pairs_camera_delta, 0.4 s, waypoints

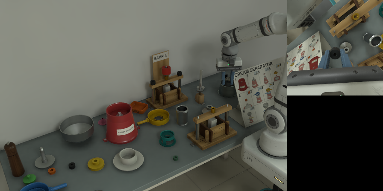R 401 -65 1621, 6 85 52, -100 5 4, 27. Base. Camera 1065, -6 -85 -52

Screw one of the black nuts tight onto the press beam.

position x=+3 y=+79 z=-2 rotation rx=-0.3 ry=-6.2 rz=-3.6 grip=-27 | base forward=+0 left=+0 turn_left=+0.0
